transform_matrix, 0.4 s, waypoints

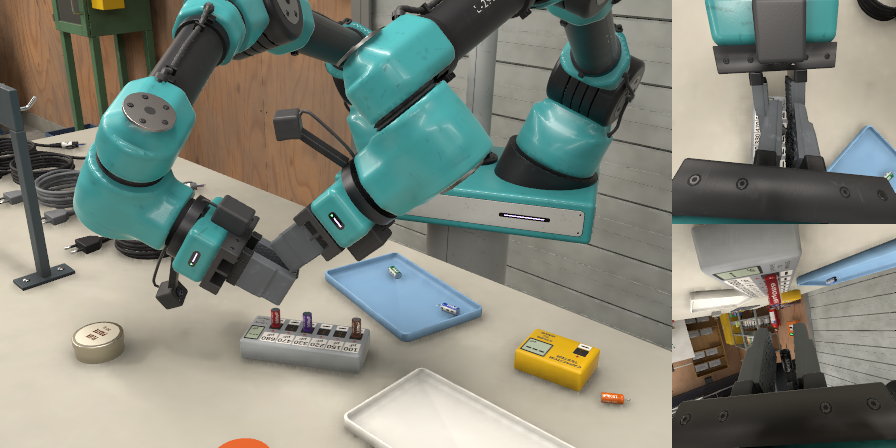R 774 -66 84, -20 84 -50, -98 -22 2, 20. L 771 -51 120, 1 -75 -66, -100 1 -2, 8. Camera 1389 225 435, -86 -32 -39, -35 94 -1
right matrix: 0.095 -0.975 -0.200 0.774 -0.492 -0.221 0.842 -0.066 -0.865 0.018 -0.501 0.084; gripper: 0.020
left matrix: -0.017 -1.000 0.008 0.771 -0.662 0.005 -0.749 -0.051 0.749 -0.018 -0.662 0.120; gripper: 0.008

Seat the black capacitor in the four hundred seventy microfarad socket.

right matrix: 0.097 -0.975 -0.201 0.775 -0.492 -0.222 0.842 -0.069 -0.865 0.017 -0.501 0.085; gripper: 0.062
left matrix: -0.017 -1.000 0.009 0.771 -0.663 0.004 -0.749 -0.051 0.749 -0.018 -0.663 0.120; gripper: 0.000
